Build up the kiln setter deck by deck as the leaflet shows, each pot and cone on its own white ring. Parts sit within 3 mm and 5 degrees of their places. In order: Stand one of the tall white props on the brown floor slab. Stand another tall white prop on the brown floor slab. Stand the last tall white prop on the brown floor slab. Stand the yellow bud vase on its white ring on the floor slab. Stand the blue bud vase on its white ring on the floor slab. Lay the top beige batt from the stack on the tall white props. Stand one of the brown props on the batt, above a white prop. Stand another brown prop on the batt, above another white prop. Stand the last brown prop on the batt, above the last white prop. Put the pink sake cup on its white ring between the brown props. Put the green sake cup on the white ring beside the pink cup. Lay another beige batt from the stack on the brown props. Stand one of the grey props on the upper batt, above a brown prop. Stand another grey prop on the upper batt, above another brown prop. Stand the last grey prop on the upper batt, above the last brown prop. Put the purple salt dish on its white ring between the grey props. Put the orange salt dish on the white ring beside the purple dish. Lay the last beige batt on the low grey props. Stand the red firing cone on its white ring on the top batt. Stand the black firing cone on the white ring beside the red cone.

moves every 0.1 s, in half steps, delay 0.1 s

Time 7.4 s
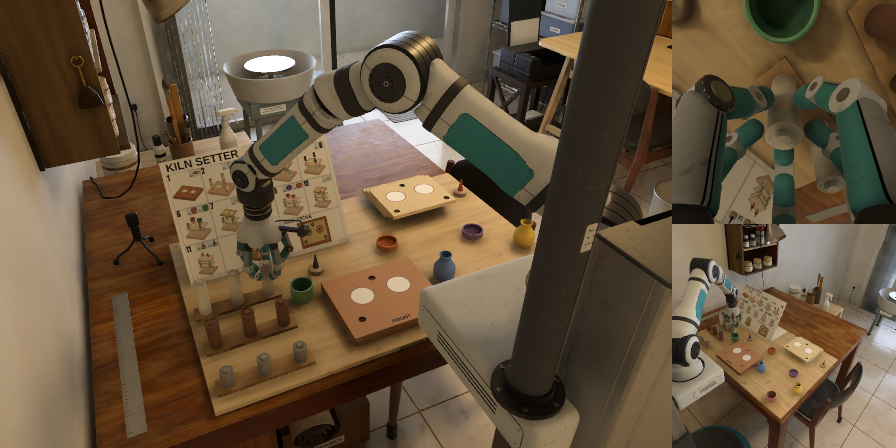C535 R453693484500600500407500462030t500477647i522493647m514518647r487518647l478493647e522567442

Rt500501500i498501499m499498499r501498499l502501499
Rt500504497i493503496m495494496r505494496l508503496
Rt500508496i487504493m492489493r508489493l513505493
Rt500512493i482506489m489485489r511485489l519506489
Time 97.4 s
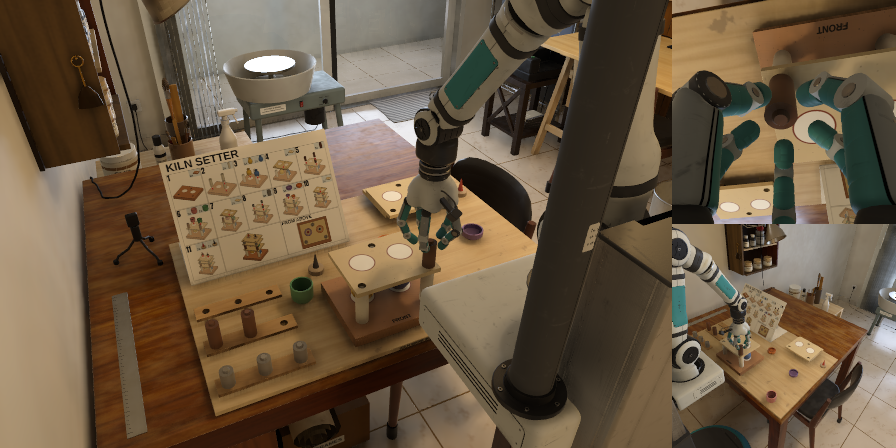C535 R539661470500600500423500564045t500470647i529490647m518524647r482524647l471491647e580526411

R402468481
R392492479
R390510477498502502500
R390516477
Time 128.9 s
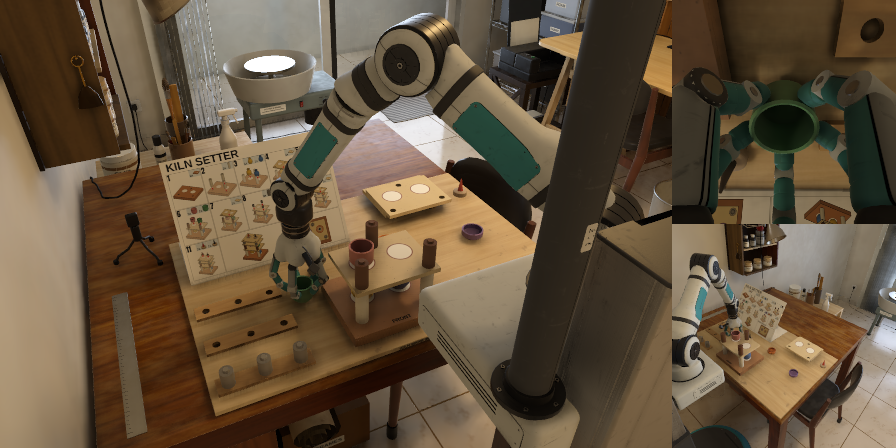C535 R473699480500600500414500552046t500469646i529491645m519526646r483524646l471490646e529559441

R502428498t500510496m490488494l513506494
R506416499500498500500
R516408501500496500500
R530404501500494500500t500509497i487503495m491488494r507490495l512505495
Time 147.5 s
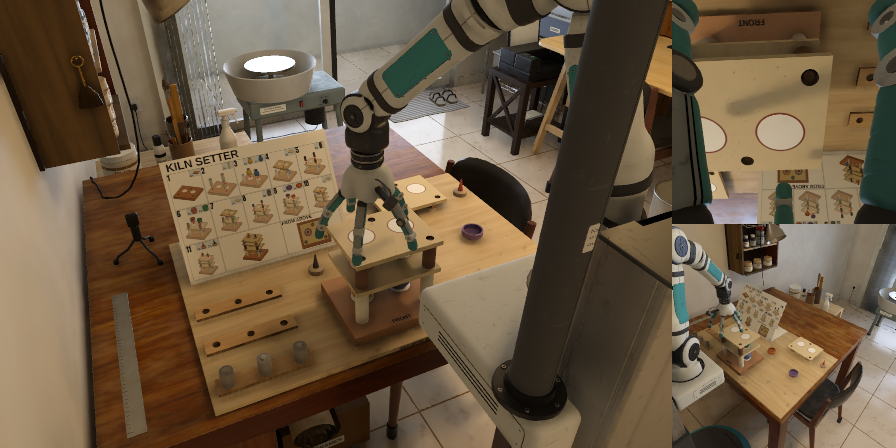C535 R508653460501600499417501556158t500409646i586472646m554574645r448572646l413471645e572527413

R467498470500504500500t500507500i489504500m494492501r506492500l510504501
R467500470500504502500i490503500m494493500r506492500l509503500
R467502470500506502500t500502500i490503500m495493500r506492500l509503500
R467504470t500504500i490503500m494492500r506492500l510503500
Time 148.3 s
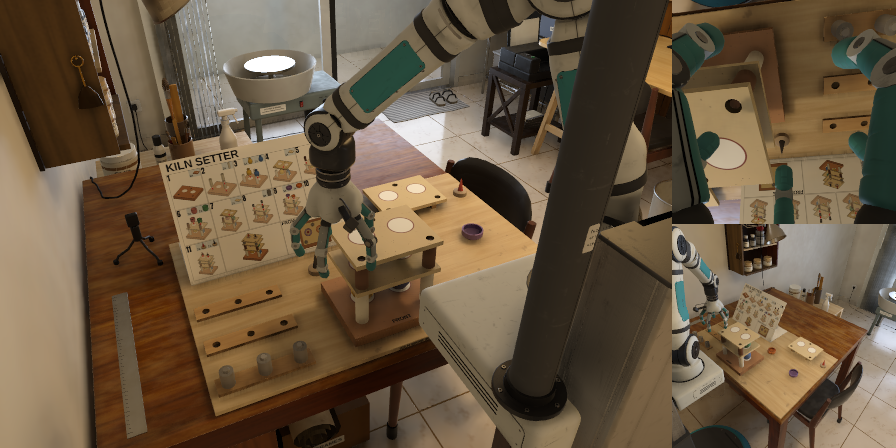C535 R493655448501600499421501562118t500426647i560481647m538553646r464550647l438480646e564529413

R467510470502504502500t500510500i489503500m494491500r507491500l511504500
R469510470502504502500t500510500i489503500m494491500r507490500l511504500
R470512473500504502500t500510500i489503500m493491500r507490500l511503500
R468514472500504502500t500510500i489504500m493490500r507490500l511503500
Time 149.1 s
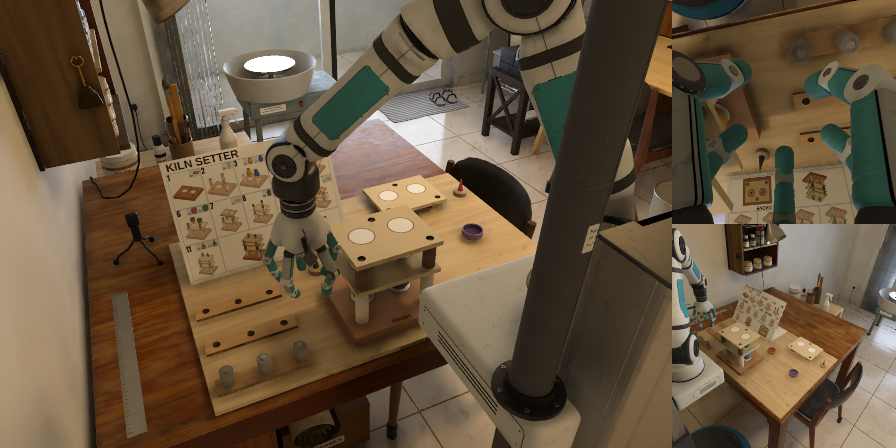C535 R478662436500600500426500567065t500452647i533489647m522531647r480529647l464489647e552533413

R481528482500502502500t500511500i496501500m497496500r502496500l505502500
R486528487500502500500t500511500m498497500l504501500
R493528493500502500500t500505500l501500500
R499540496t500507497i488504495m492489495r507490495l512504495
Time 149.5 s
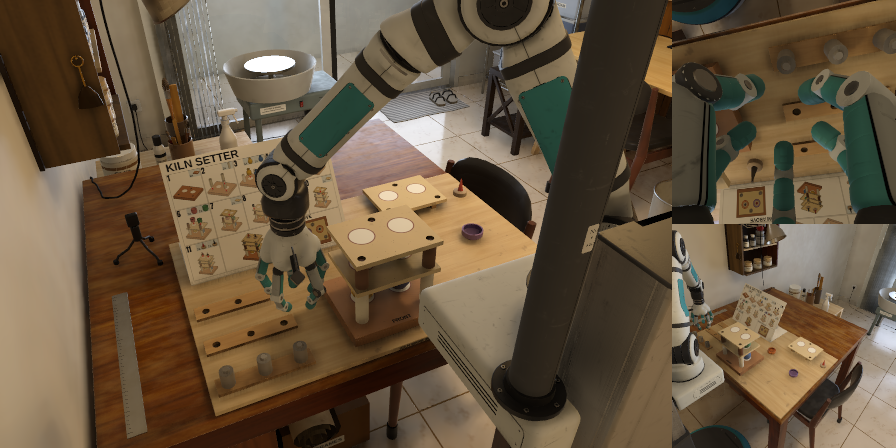C535 R475668433501600500427500568050t500465647i530490647m519526647r481525647l469490647e546536413

R502554498t500501500i500501500m500499500r501500500l501500500
R504566501t500501500i501500500m501501500r500501500
R504568501t500506498i493502497m496494497r504494497l507502497
R502556500t500500501i503499501m502502501r498502501l498499501
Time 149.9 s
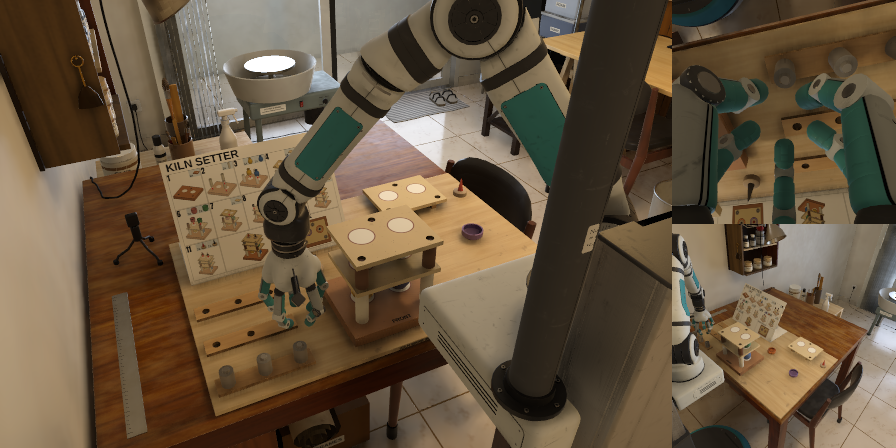C535 R475682433500600500427500568041t500468645i526492645m516522645r484522645l474491645e538541416

R502540498t500499501i502499501m501501501r499502501l499500501
R502520498t500499502i506498503m504505503r496506503l494498503
Ri503499501m502503501r498503501l497499501
hold
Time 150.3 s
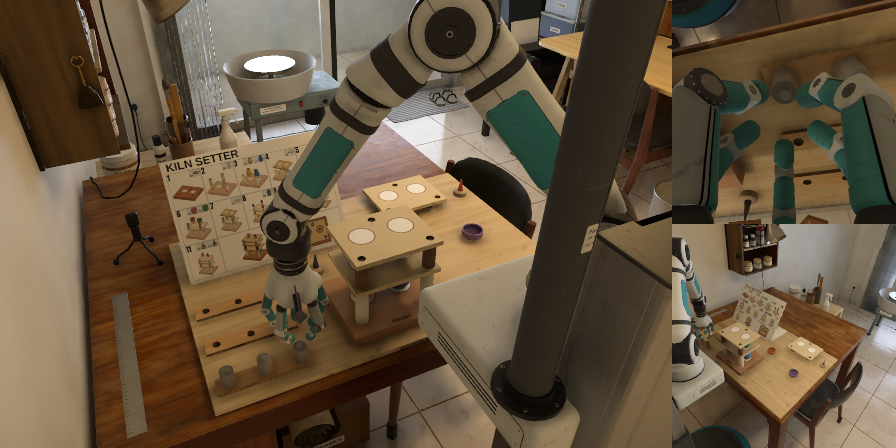C535 R474687433500600500427500568045t500469647i529491647m518524647r482525647l471490647e535544417

hold
R502528502
R502558502500500502500
R502572502
R502564500t500502500i498500500m499499500r501499500l502501500
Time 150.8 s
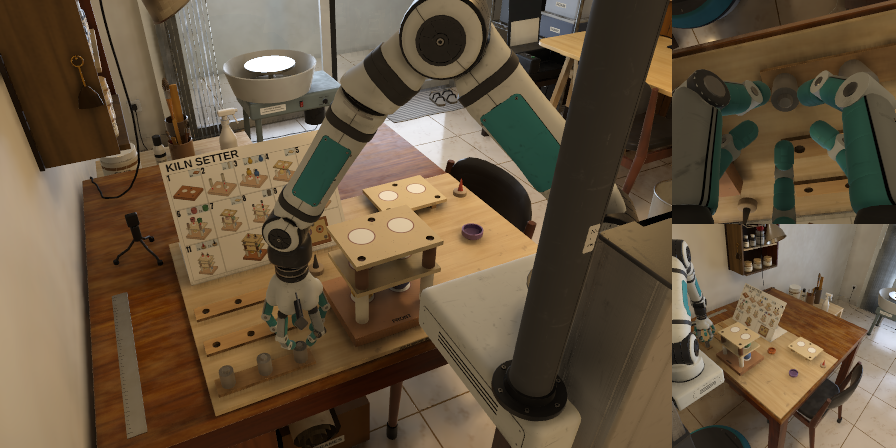C535 R474696434500600500427500568046t500469647i529491647m518525646r482525647l471490647e529549419

R502548500t500506500i495502500m497496500r503496500l505502500
R502530498t500509500i492503500m495493500r505493500l508503500
R502514498t500506500i490503500m494492500r506491500l510503500
Rt500506500i495502500m497496500r503496500l506502500
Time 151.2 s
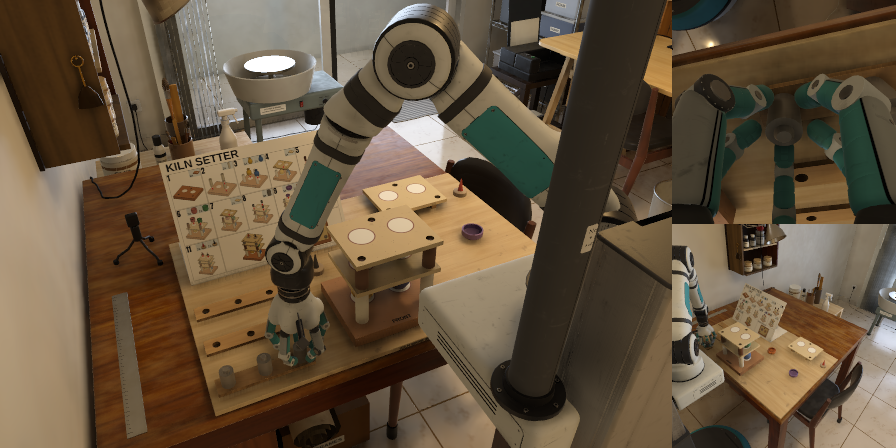C535 R474705434500600500427500568034t500476647i524493647m515520647r485520647l476492647e524554420

Rt500504500i495501500m497496500r503496500l505502500
Rt500506497i492502496m495494496r505494496l508503496
Rt500511494i484505491m490487492r510487491l516505491
Rt500512493i482506489m489486490r511485489l518505489
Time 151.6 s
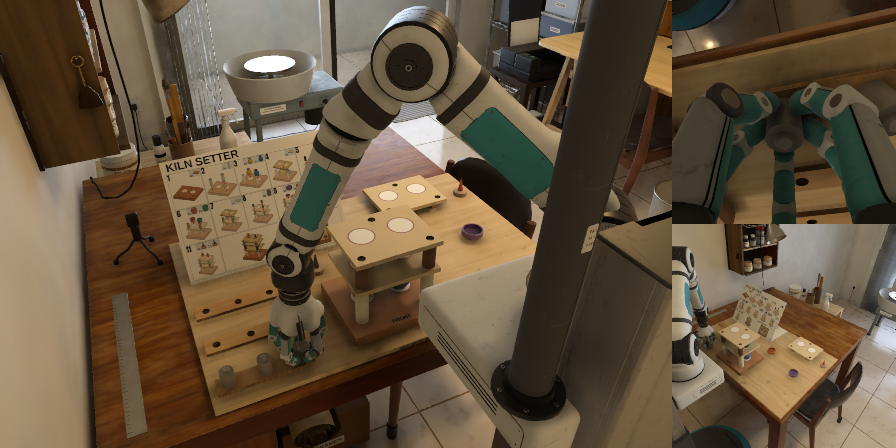C535 R474706434499600500427499568024t500480646i519494647m512516646r488516646l481494647e524554420

Rt500511494i484505490m491487491r509487491l516505490
Rt500512494i483505490m490487491r510486491l517505490
Rt500512493i482506489m489486490r510485490l518505489
Rt500513493i481506488m489485489r511484489l519505488
R502494500
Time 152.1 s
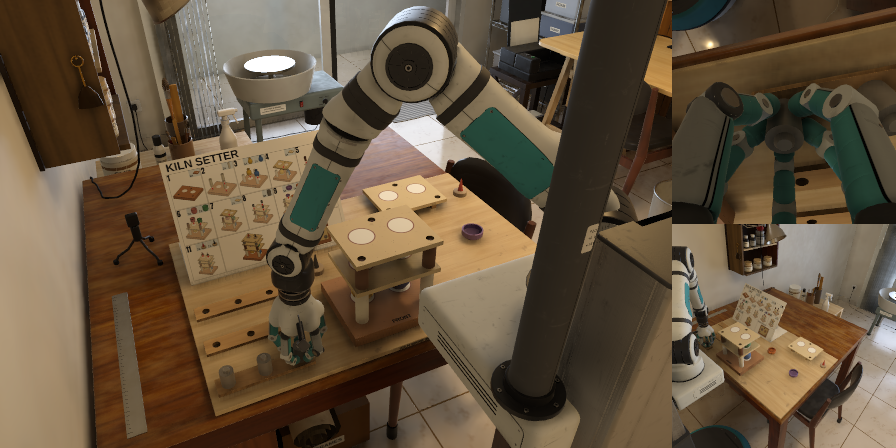C535 R474705434499600500427499568022t500481646i518494646m511516646r489515646l482494646e524554420

R502474500i480506488m489484489l519506488
R502450498t500514492r512484488
R504430499l520506487
R506420501
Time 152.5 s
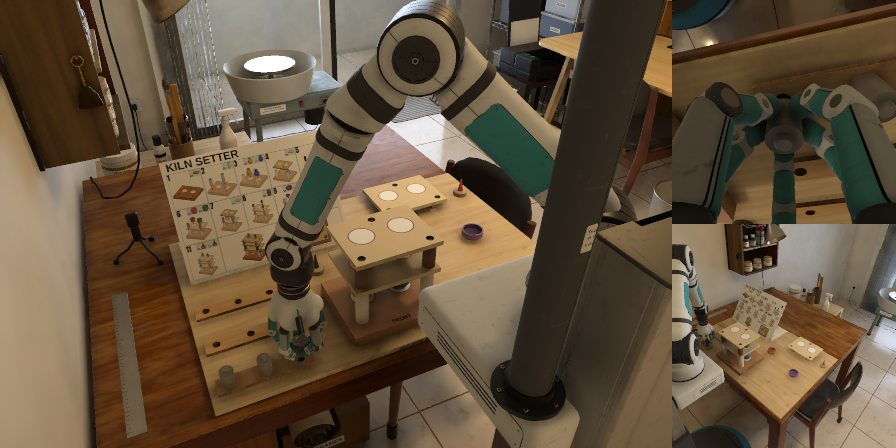C535 R474699434499600500427499568022t500481646i518494646m511515645r489515646l482494646e529549418

R513408506
R523400510i479506487m488484488r511483488
R536400516
R545404522
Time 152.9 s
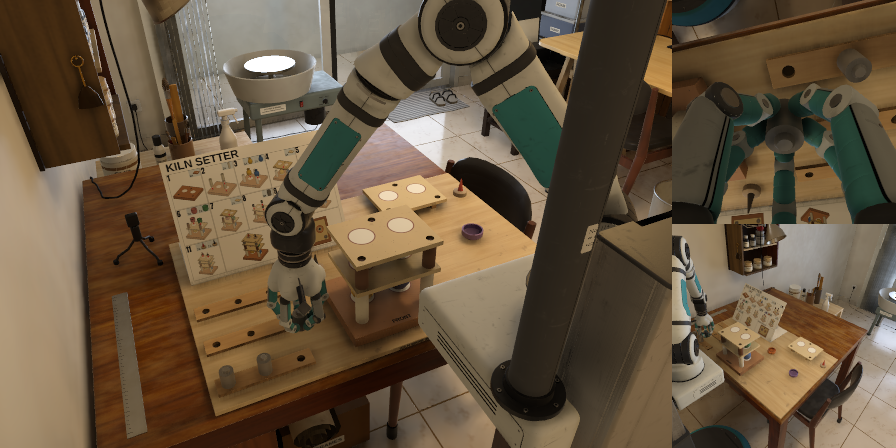C535 R477679435499600500427499568022t500481646i518494646m511515645r489515645l482494646e544537416

R556414530
R567424534
R576434540
R582442543
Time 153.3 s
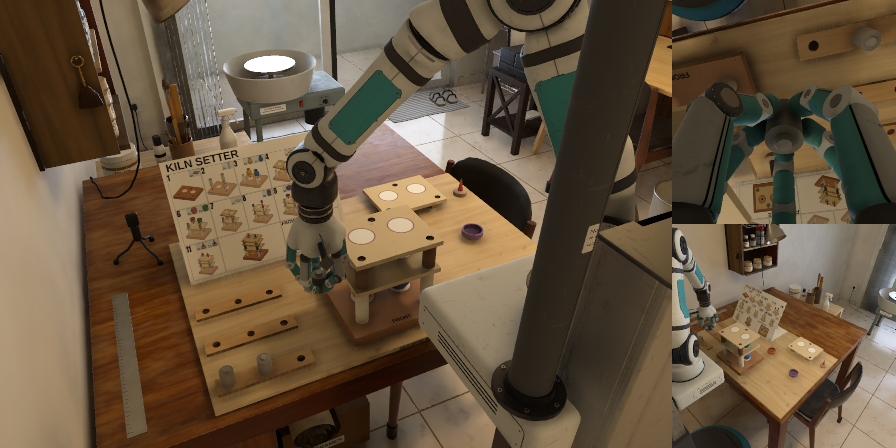C535 R490661442499600500427499568022t500481646i518494646m511515645r489515645l482494646e563529413

R588452545
R589460548
R591466550
R593472550
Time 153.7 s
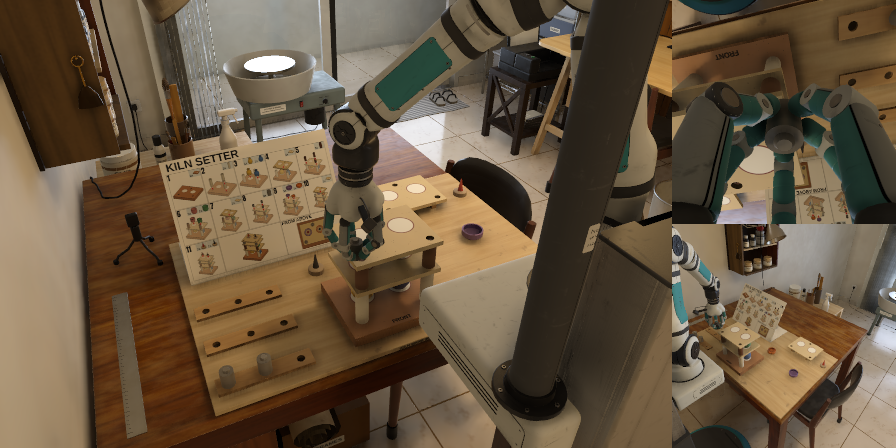C535 R508652452498600500427499568022t500481646i518494646m511515645r489515645l482494646e578526408

R595478551
R597484549
R597490551
R593494548
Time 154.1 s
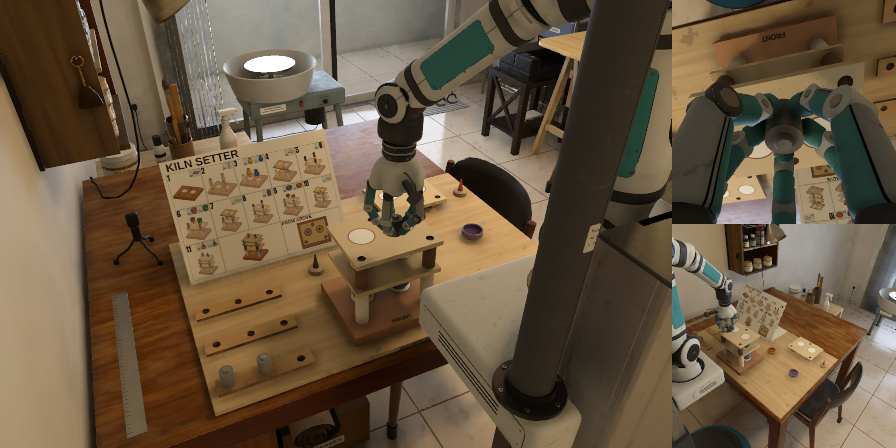C535 R528648462498600500427499568022t500481646i518494646m511515645r489515645l482494646e587525402

R576496540
R556498530
R531500518
hold
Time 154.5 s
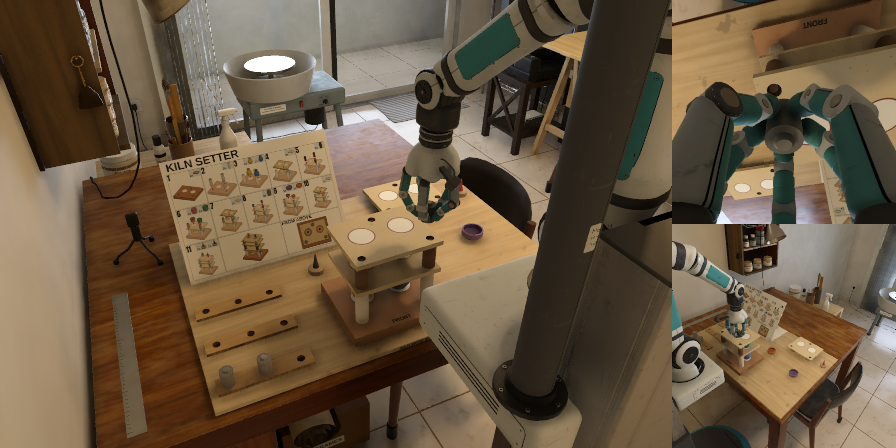C535 R542647470499600500427499568022t500481646i518494646m511515645r489515645l482494646e588526400

Ri478506486m489483488r512483488l521506487
hold
hold
hold
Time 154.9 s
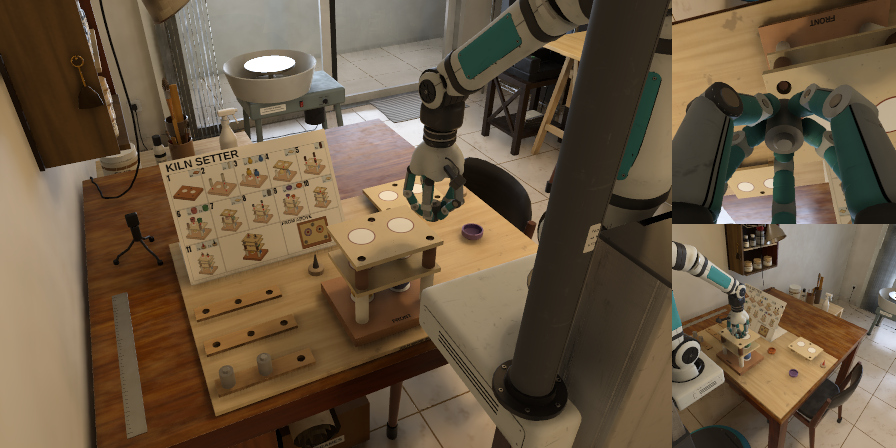C535 R542647470499600500427499568022t500481646i518494646m511515645r489515645l482494646e588526400

R502500502
hold
hold
hold
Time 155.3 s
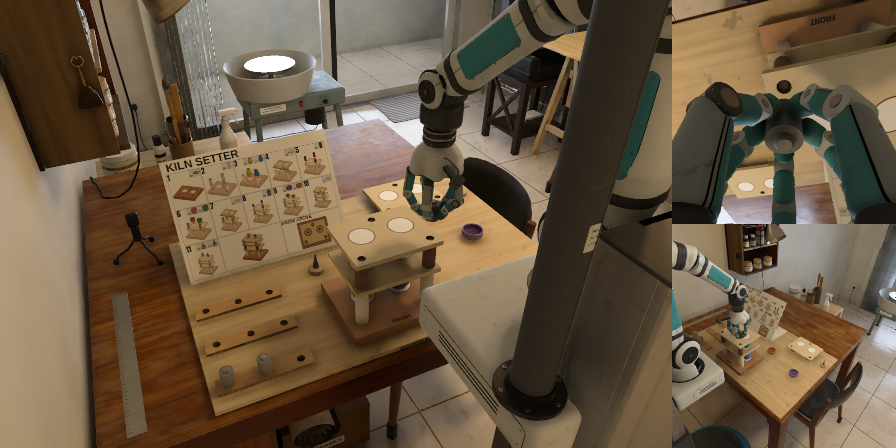C535 R542647470499600500427499568022t500481646i518494646m511515645r489515645l482494646e588526401

R502526500
R502552498498500500500
R502552498
R502536500
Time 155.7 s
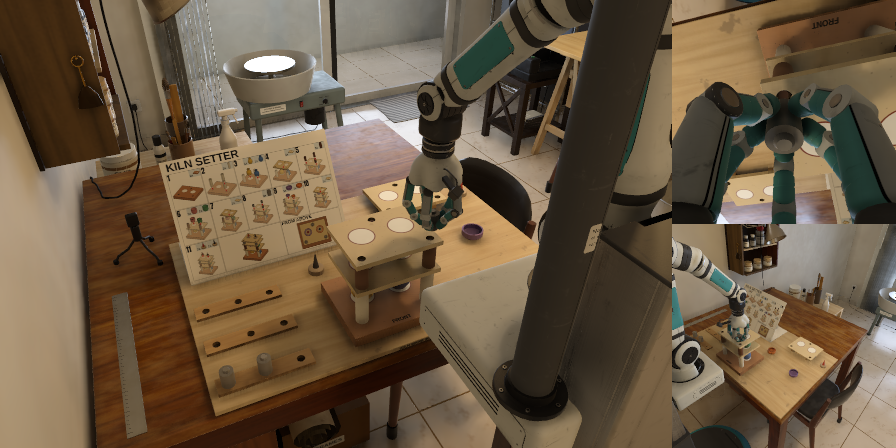C535 R542655470500600499427501568022t500481646i518494646m511515645r489515645l482494646e584526406

R502526500
R502520498
hold
hold
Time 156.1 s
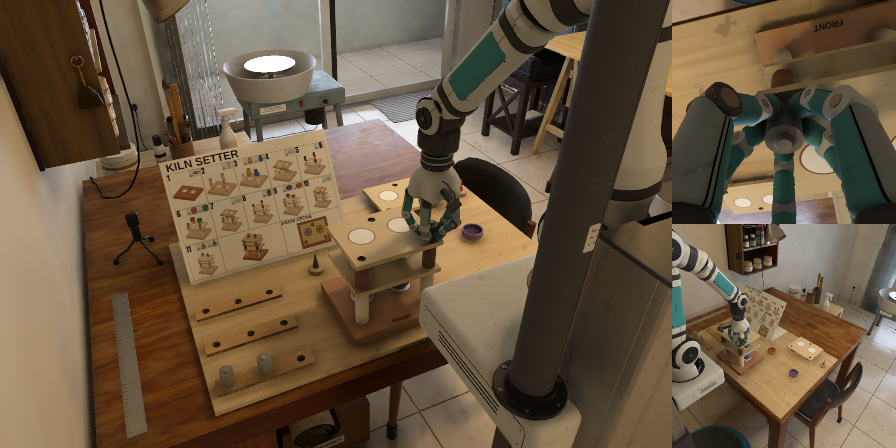C535 R542660470500600499427500568022t500481646i518494646m511515645r489515645l482494646e582526409

Rt500511494i483504490m492487492r509487491l516504491
Rt500504498i494501497m497495497r503495497l506501497
Rt500499500i501500500m500501500r500501500l499500500
hold
Rt500499500m500501500r500501500
Ri500500499l500500499
Rt500497500i502499500m502502500r498502500l498499500
Rt500494500i507498500m504505500r496505500l493497500
Rt500494500i507497500m504506500r496505500l493497500
